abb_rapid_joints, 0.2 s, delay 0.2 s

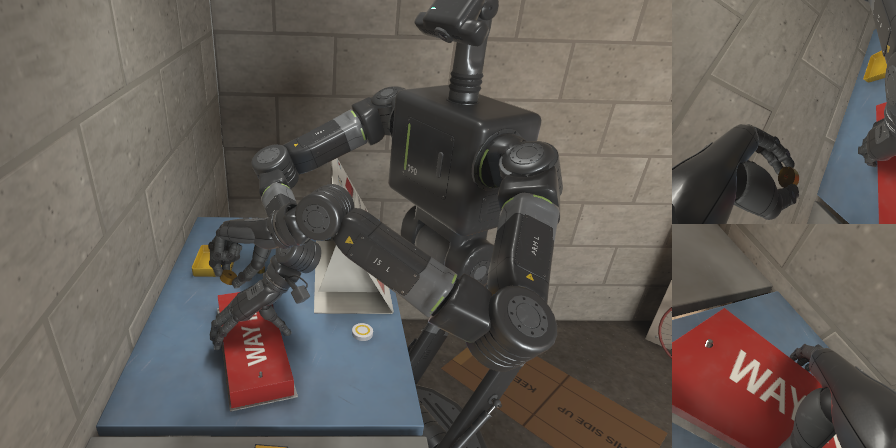R joints 67 13 -95 90 30 -84 97, 483 6 36, 0 -1 -100, 98 -20 0, 96, tips 15 -27 115, 21 121 114, 4 122 115, -12 121 113, -28 117 93. L joints 62 41 -50 106 65 -58 -12, 541 99 282, 43 -10 -90, -43 85 -31, 18, tips 15 -29 124, 24 -62 125, 6 -63 124, -10 -43 56, -22 -42 51. Torso joints 386. Base. Camera 707 760 750, -42 -77 -49, -88 47 3
T_ROB_R: MoveAbsJ [67.1,12.9,-95.0,90.3,30.0,-83.7,96.9], vmax, fine, tool0;
T_ROB_R: g_MoveTo 96.0;
T_ROB_R: Set_thumb [15.0,-27.0,114.6];
T_ROB_R: Set_index [21.2,120.9,114.2];
T_ROB_R: Set_middle [4.1,121.8,115.0];
T_ROB_R: Set_ring [-12.3,120.6,113.1];
T_ROB_R: Set_little [-28.4,116.6,92.8];
T_ROB_L: MoveAbsJ [62.3,41.1,-49.8,106.0,64.9,-57.6,-12.4], vmax, fine, tool0;
T_ROB_L: g_MoveTo 18.0;
T_ROB_L: Set_thumb [15.0,-29.4,124.1];
T_ROB_L: Set_index [24.0,-61.9,124.9];
T_ROB_L: Set_middle [6.0,-63.0,124.1];
T_ROB_L: Set_ring [-10.0,-43.0,56.1];
T_ROB_L: Set_little [-22.1,-41.7,50.7];
Set_torso [386.1];
Set_base [0.0,0.0,0.0];

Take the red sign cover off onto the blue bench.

T_ROB_R: MoveAbsJ [67.0,13.2,-94.8,90.5,30.0,-83.4,97.0], vmax, fine, tool0;
T_ROB_R: Set_thumb [14.8,-17.8,119.8];
T_ROB_R: Set_index [21.2,109.3,122.2];
T_ROB_R: Set_middle [4.1,109.6,123.0];
T_ROB_R: Set_ring [-12.3,108.7,120.2];
T_ROB_R: Set_little [-28.4,104.7,101.7];
T_ROB_L: g_MoveTo 3.6;
T_ROB_L: Set_thumb [16.2,-48.4,118.1];
T_ROB_L: Set_index [21.9,-52.2,121.7];
T_ROB_L: Set_middle [5.7,-53.4,119.7];
T_ROB_L: Set_ring [-10.2,-42.8,56.0];
T_ROB_L: Set_little [-21.5,-41.9,51.3];
Set_base [-0.1,0.2,0.0];
